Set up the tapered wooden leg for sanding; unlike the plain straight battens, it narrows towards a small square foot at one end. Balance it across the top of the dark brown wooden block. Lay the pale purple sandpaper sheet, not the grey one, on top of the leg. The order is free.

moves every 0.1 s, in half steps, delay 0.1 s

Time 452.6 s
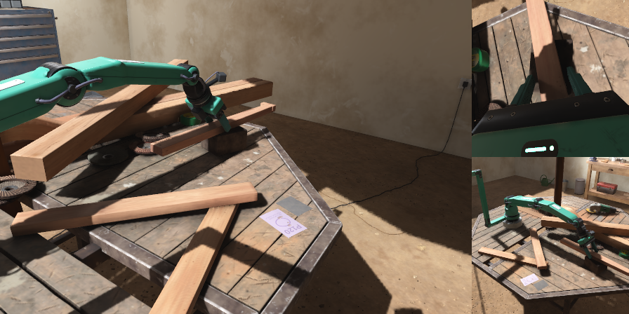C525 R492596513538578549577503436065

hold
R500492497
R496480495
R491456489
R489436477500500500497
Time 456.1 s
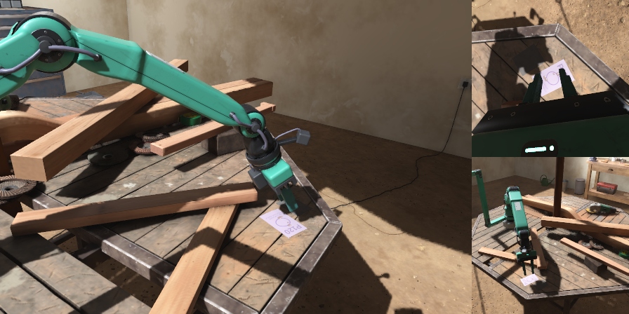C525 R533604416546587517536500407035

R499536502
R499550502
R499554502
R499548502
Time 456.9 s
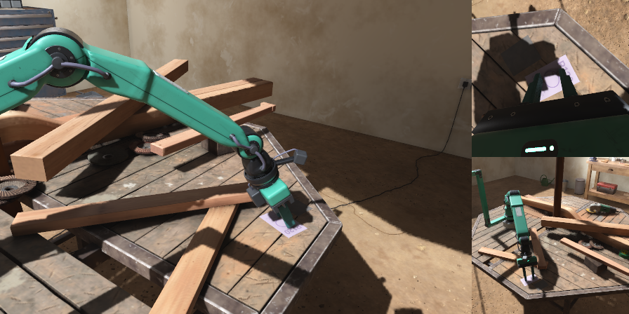C525 R533615417546587517536500407035

R498504499500500500490
R498504499500500500490
hold
R498504499501500498490
R498504499501500498490
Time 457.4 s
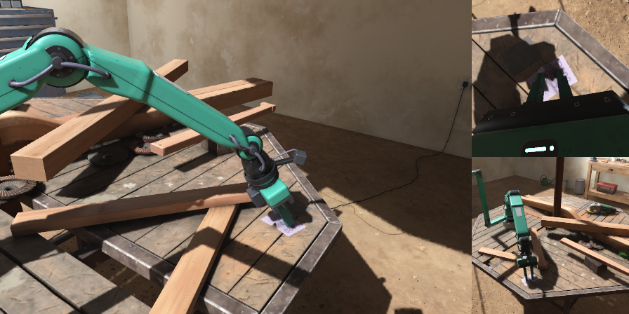C525 R533615417546587518536500407025

R498504499501500498493
R500504500500500500493
R500504500500500500495
hold
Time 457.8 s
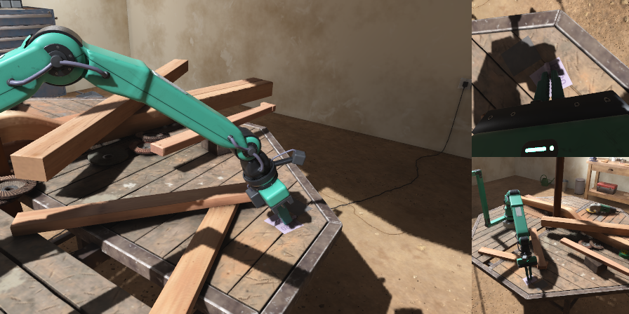C525 R533615417547586518535500406006

R498504499501500498500
hold
R498504499500500500500
hold
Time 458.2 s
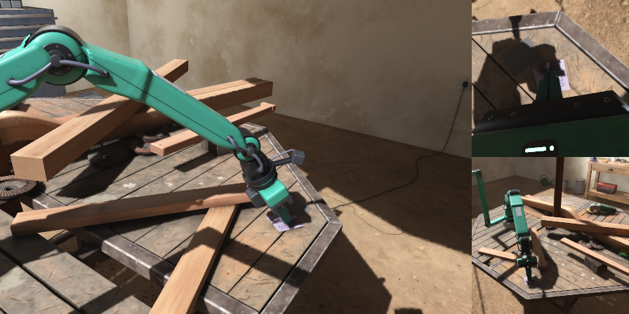C525 R533615417548586518535500406002

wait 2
R498496499
R497486500
R496468505
R497448508500498500500
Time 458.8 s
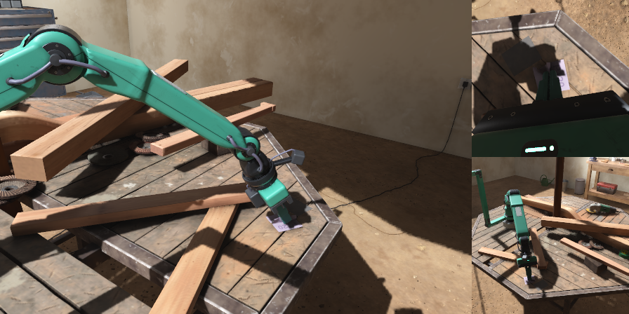C525 R533615417548586518535500406002

R496428512
R495418514
R495418514500498500500
R495426514
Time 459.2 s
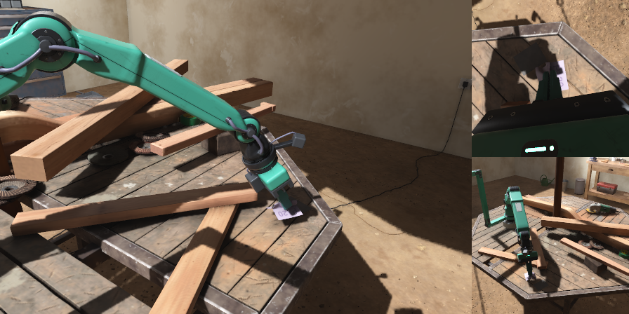C525 R533605418548586519536500407002

R497444510500498500500
R499462509500498500500
R499480504
hold
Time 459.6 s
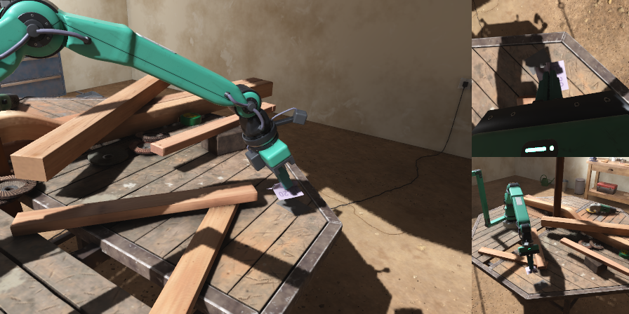C525 R532594420547586519537500407002

hold
hold
hold
R494496508500498500500
R488490523500496500500
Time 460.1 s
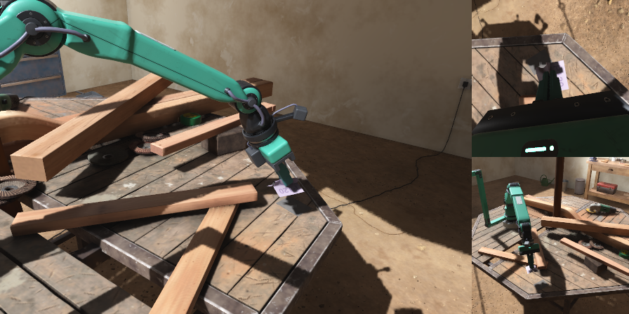C525 R532593420547586519537500407002

R475476548501490498500
R463464572501486498500
R452454594501482498500
R446450609501480498500
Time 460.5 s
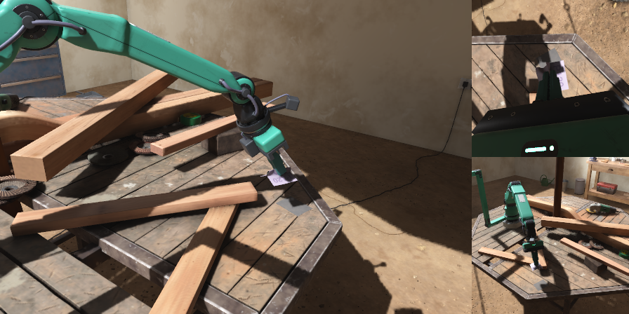C525 R528589428547585522542500409002

R441454618501480498500
R438462623501478498500
R437474625502478497500
R434484628502478497500
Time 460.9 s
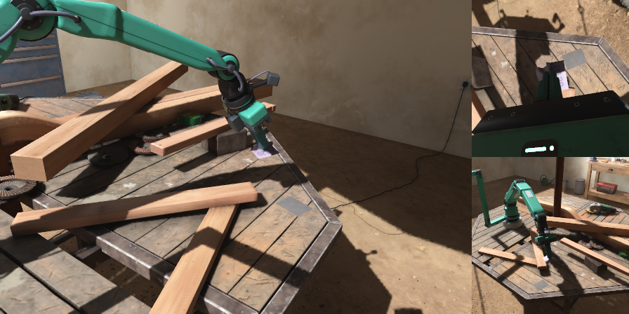C525 R519582447545585528553500415002

R433496627502478497500
R432500628502478497500
R432502628502478497500
R432502628502478497500
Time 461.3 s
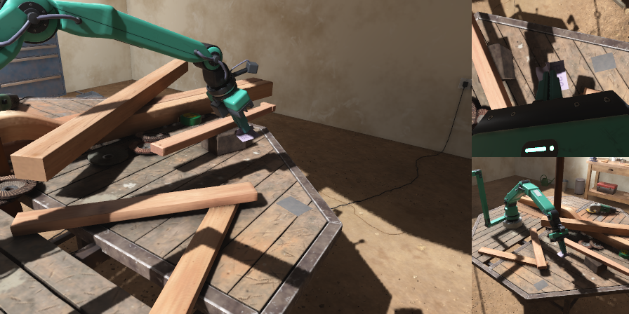C525 R509581468542584534563500422002

R432504628501480498500
R430502627501480498500
R431504625504480498500
R433506622502480497500
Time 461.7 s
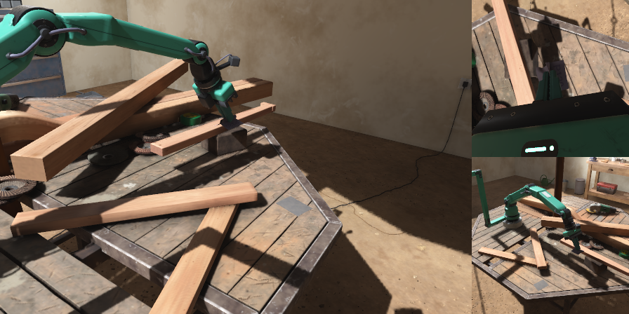C525 R498581489539583540572500430002

R445520606502484497500
R458536585501488498500
R476544554
R486544532501496498500
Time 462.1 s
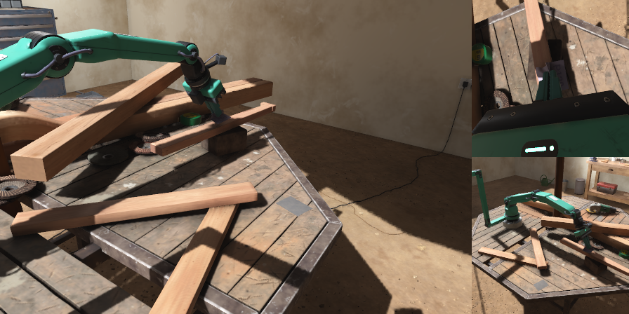C525 R490585506536582544578500437002

R496532512
R498522506
R499512502500500500500
R500506500
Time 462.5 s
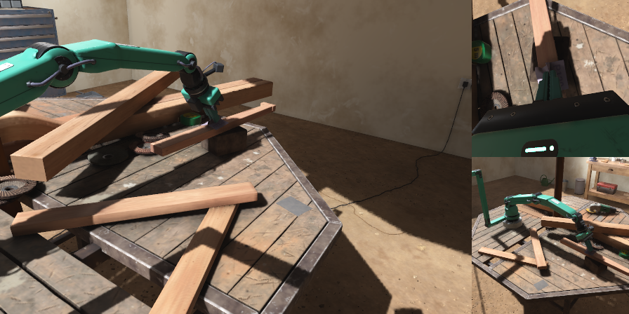C525 R489590509536582545579500438002

hold
hold
R500500500500500500512
R500498500499500502526
hold
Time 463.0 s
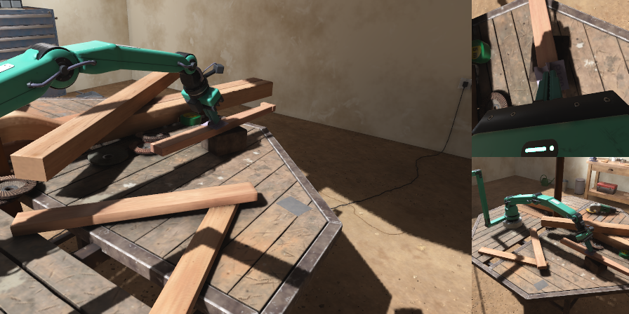C525 R489591509536582545578500438004

R500498500499500502528
hold
R500500500499500502500
R500498500
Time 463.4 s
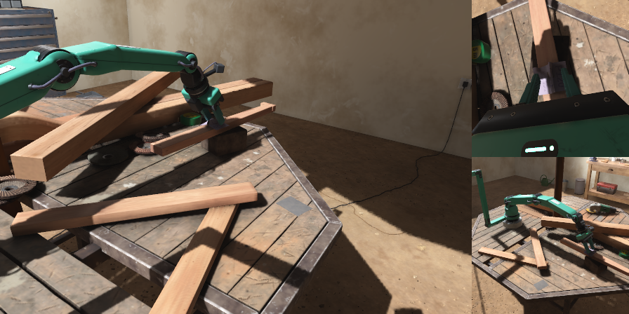C525 R489590509535582544578500438043

R498496499
R496492495
R494482491499500502509
R487462483
